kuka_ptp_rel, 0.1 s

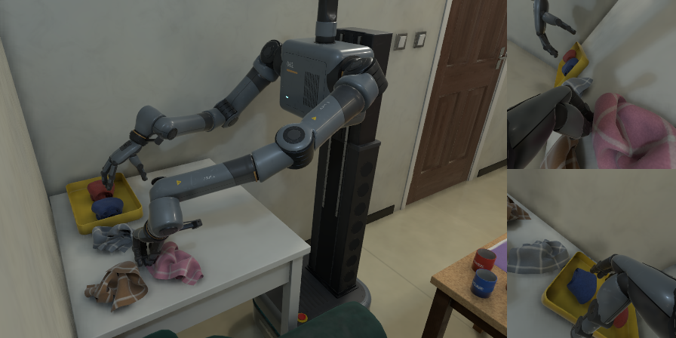R joints 30 25 -26 87 16 -69 34, 681 -191 892, 3 0 -100, 100 0 3, 96, tips 17 -12 122, 29 104 124, 6 106 125, -18 105 121. L joints 60 23 -54 37 98 -54 -80, 702 112 796, 17 1 -98, -12 99 -1, 0, tips 14 -45 123, 23 -46 123, 6 -50 126, -13 -47 121. Torso joints 686. Base. Camera 859 926 1477, -45 -77 -46, -86 51 0

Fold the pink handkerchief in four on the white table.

L: GRIP(0.4)
